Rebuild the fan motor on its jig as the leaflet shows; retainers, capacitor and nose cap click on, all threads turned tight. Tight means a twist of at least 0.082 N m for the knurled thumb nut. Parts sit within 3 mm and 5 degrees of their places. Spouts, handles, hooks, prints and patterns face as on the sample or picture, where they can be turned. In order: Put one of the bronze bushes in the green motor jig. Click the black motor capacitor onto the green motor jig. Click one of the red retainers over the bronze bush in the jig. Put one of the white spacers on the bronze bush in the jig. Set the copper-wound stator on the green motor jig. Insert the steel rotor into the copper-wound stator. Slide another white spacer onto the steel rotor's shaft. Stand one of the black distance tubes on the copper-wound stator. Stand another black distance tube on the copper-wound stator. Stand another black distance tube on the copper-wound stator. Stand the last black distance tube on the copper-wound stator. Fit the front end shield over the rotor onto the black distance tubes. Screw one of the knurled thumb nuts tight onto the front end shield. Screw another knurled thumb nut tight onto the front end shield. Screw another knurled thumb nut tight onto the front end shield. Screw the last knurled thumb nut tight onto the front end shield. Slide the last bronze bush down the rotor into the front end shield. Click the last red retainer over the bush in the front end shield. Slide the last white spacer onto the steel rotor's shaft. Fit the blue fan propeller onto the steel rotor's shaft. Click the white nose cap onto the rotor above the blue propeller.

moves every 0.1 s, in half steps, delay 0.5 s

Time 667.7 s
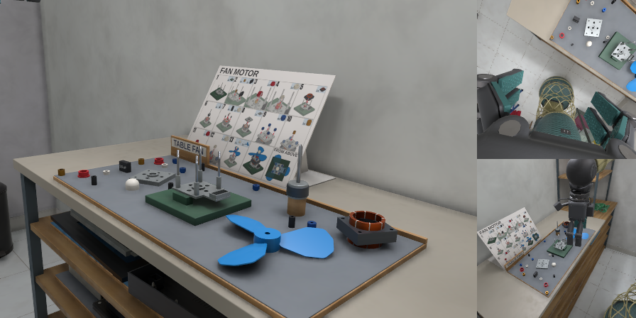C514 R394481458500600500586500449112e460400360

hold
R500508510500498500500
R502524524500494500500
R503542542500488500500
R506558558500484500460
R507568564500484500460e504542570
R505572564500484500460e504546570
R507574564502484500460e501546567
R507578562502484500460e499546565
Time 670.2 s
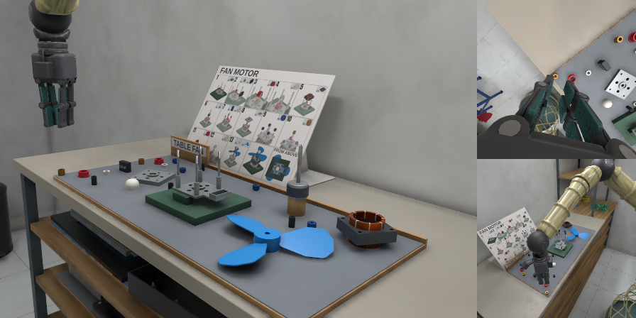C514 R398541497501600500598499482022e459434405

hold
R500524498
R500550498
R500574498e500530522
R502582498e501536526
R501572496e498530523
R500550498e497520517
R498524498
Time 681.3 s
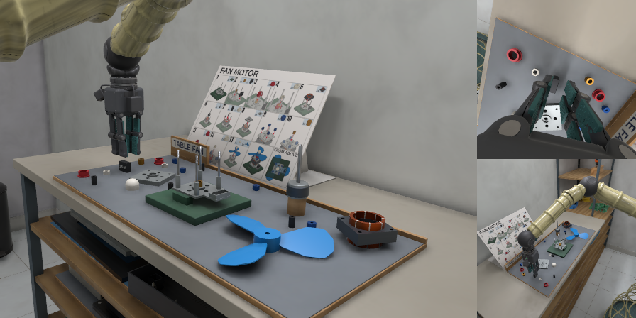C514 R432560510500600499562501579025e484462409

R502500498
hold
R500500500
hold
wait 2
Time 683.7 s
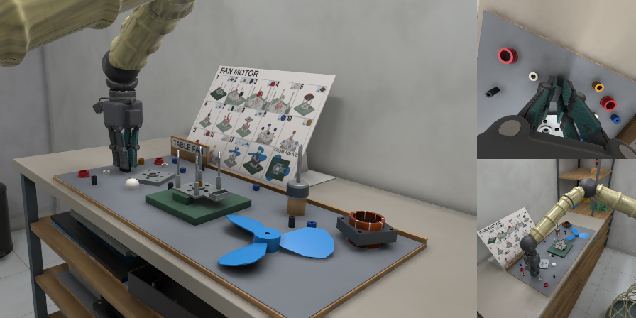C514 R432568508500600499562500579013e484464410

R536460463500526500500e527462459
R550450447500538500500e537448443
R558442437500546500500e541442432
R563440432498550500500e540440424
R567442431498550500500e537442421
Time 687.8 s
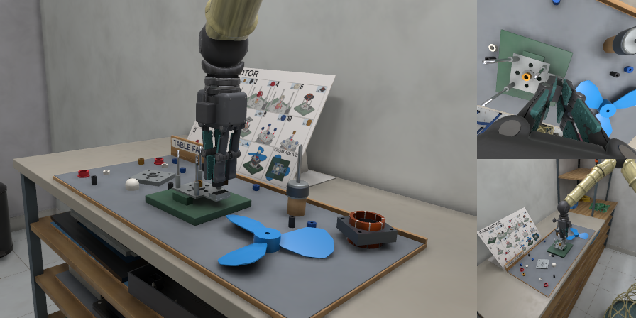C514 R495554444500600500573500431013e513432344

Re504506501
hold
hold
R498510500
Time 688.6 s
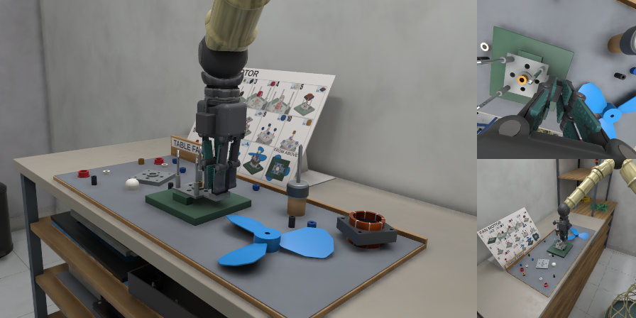C514 R495558444500600500573500432013e514433346

hold
hold
R500520500
R500512500e504506499
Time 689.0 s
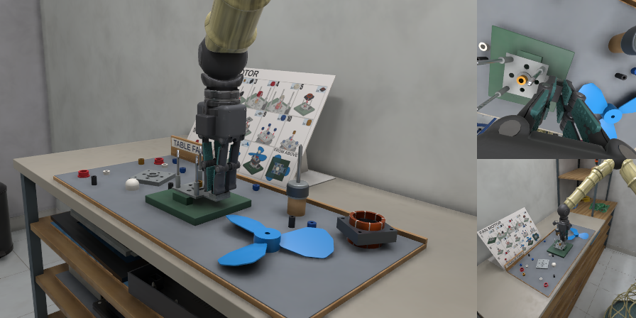C514 R495559444500600499573499432013e514433347

R498506500e506506497
R498502500
R498498500
R498496500
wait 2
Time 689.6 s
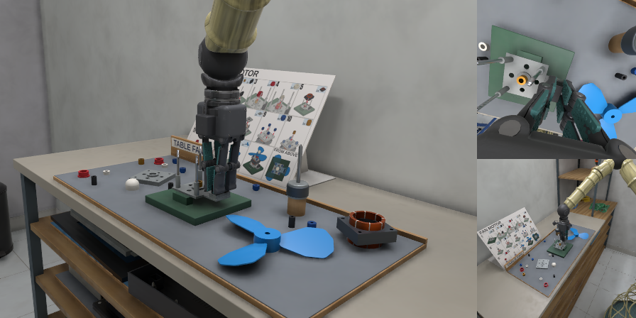C514 R495559444500600499573499432013e514433347

R498496500500500500510
R498496500500500500506
hold
hold
hold
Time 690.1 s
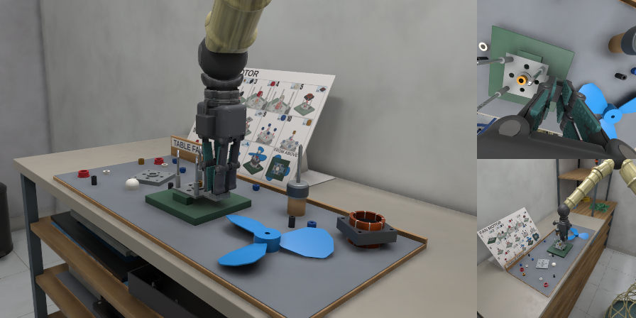C514 R495559444500600500573500432013e514433346

hold
R500488500
R500474500
R498450500
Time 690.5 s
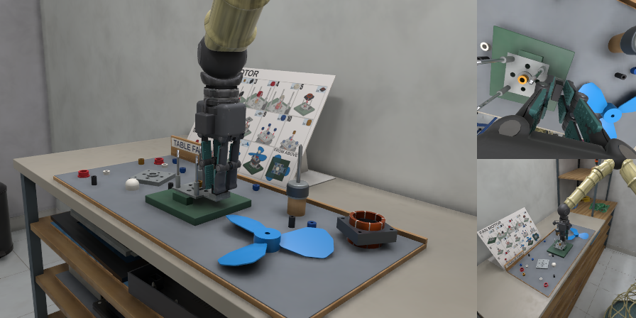C514 R495558444500600500573500432019e514433346

R496430501e493480471
R489420506500498500500e490478475
R478424512500494500500e483476487
R456440526498488500500e479480510
R438458539498484500500e476486535
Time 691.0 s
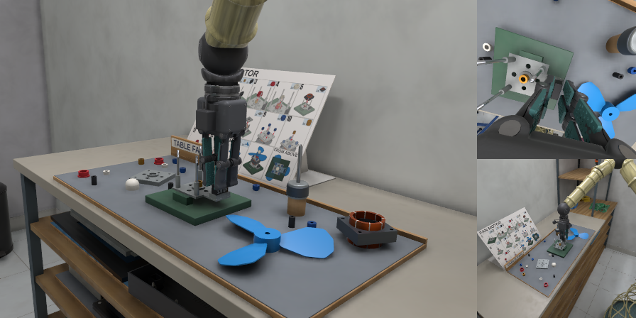C514 R495555444500600500573500432019e514432345

R423480550500480500500e470490552
R414496552500478500511e469496564
R412506552500478500500e468502571
R414514554500476500500e468506573
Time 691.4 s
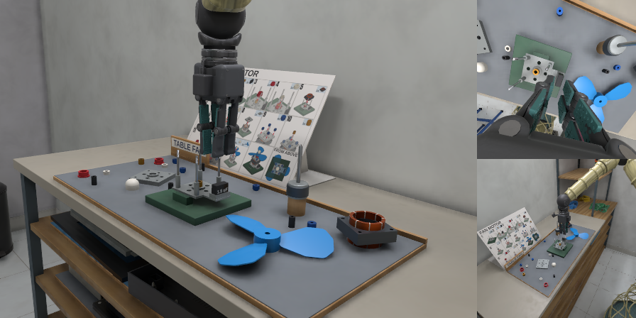C514 R493539446500600500574500433019e511427340

R414522554500476502500e468510573
R414526552500476502500e468514575
R416528551502478500500e466518573
R417532551502478500500
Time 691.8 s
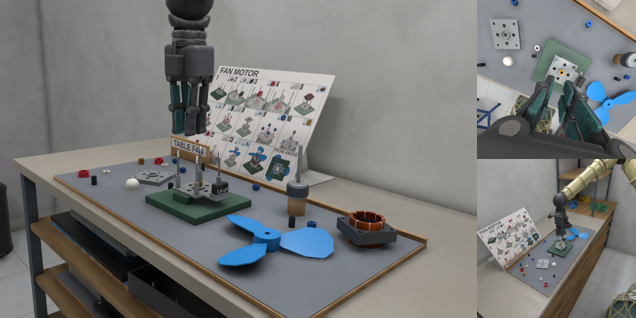C514 R477534455500600499583499444022e505425350

R417536551500478502500
R417534551500478502500e462526572
R417538551502478500500e462532572
R419540549502478500500e457534570
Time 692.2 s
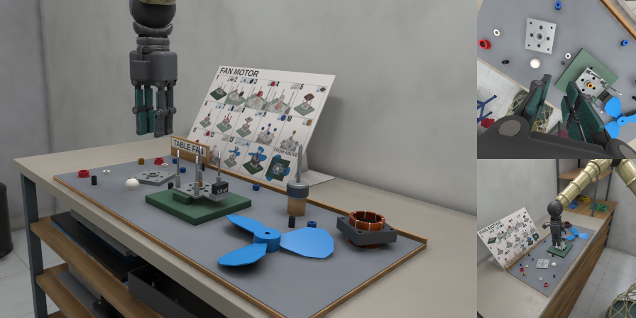C514 R458538467500600499592499460030e497426367

R419542549500478502500e455536569
R421542548500480502500e455538567
R427542545502482500500e456538562
R436540540502482500500
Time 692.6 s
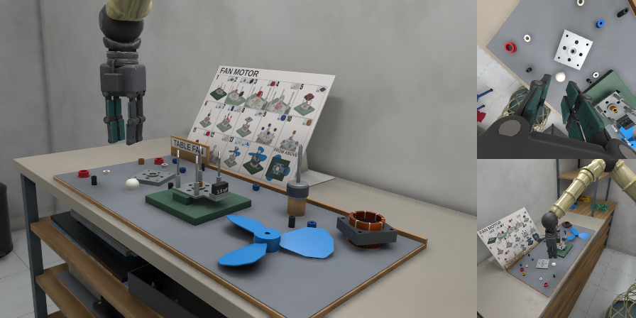C514 R440545478500600499597499476030e488431383

R452532529502486502500
R471526517502492502500
R487512508
hold
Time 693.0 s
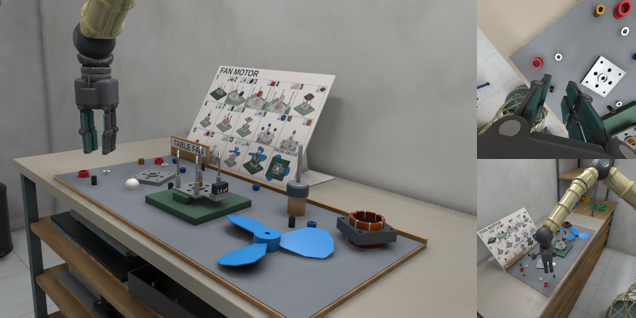C514 R422555489500600498600500492030e477439399

R500498500500500500500
hold
hold
hold
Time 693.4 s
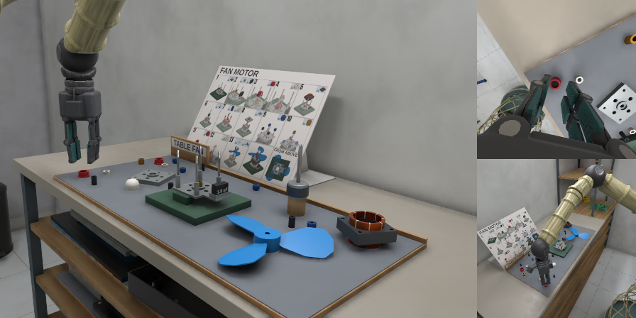C514 R411562495500600499600500503030e470446408

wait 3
R500514498
R502526498
R502532498
R500528500e503516508
R500520500
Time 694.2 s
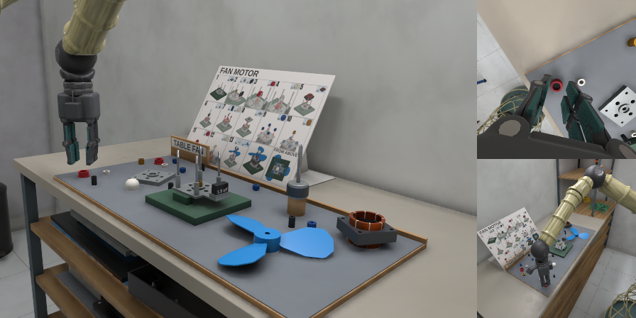C514 R410562495500600499600500503030e470446408

R500510500
hold
R498500498500500500480
hold
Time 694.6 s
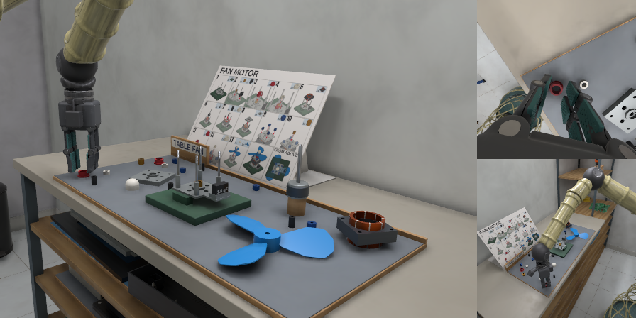C514 R411568495500600499600500503030e470448410

R500500500
hold
R500500500
hold
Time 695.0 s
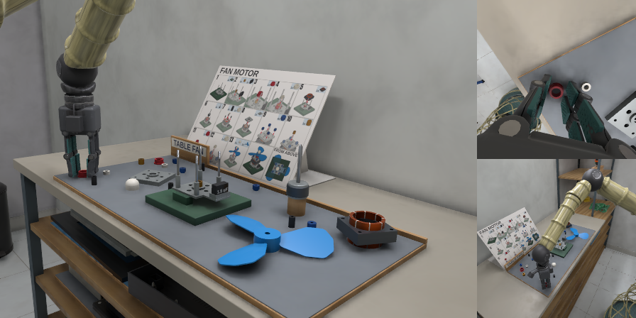C514 R411570495500600499600500503030e470450411

hold
R500484500
R502470500
R507464495
R516468489
R537462479e533478466
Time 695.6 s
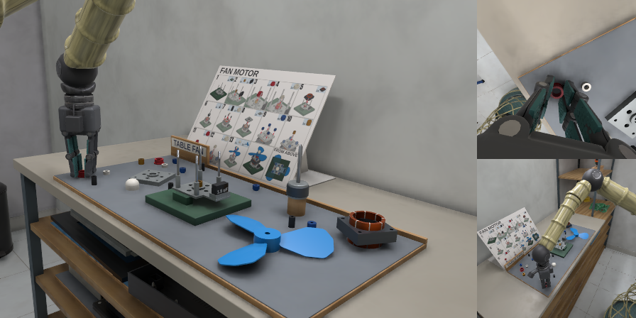C514 R411570495500600499600500503020e470450411

R558452470e550474451
R572444461e558468437
R578442456e557468431
R578444456e555470430
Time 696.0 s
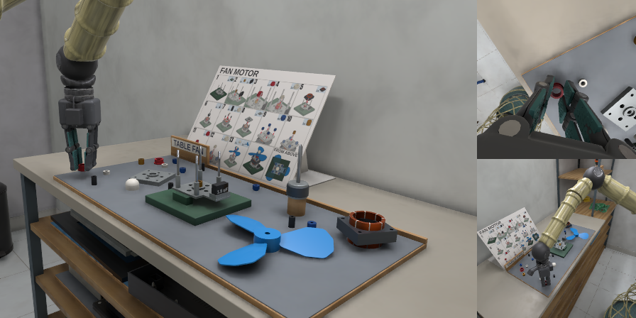C514 R411565495500600499600500503020e470447409

R582446455e554472428
R584448455e552476428
R581452453e552482426
R583454453e550486424
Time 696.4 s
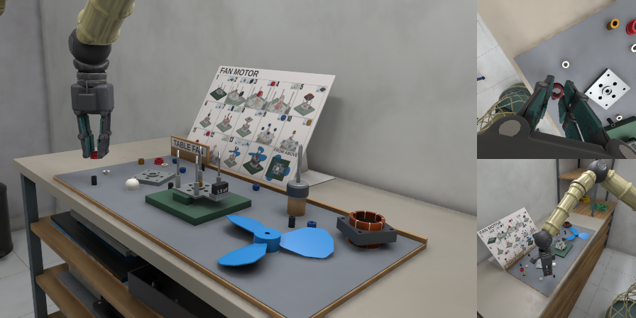C514 R423555489500600500600500503020e480441398

R587460452e550490424
R589464452e548494425
R589474450e546498425
R591488450e547506429
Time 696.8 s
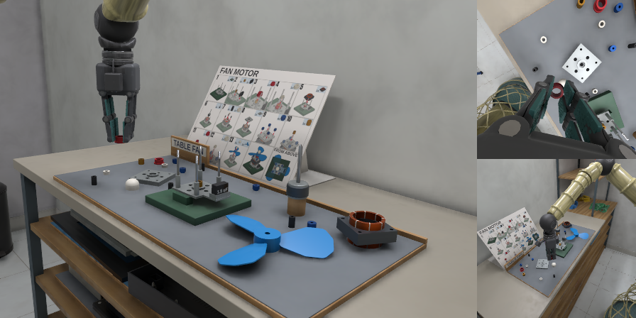C514 R441543479500600500600500503020e492435382

R589504452e546514435
R576532458e540522452
R559556467e534528472
R537572481e523528494
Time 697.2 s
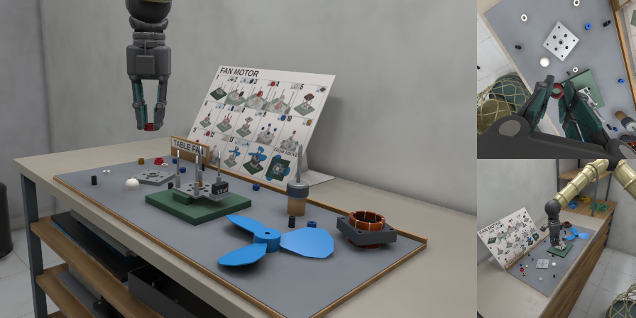C514 R459534469500600500600500503020e504432365

R519576491e516528509
R505562495e509522515
R500540500e504514511
R500518500
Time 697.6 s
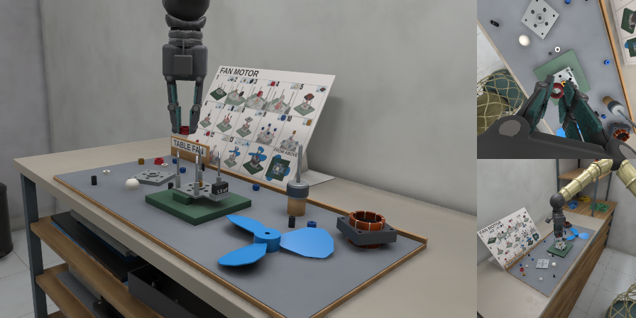C514 R478535458500600500600500503020e514436351

hold
hold
hold
hold
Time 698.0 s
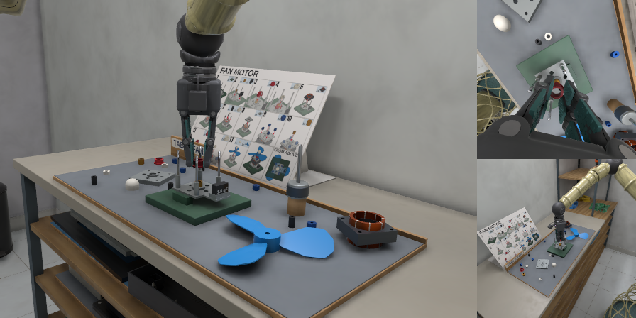C514 R484551455500600499600500503020e518442352

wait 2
R498508500
R498516500
R498520500
R498518502
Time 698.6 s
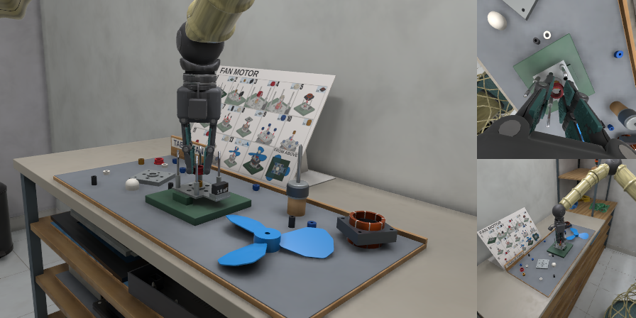C514 R484553455500600499600500503020e518442352

R498518500
R498516500
hold
R500502500
hold
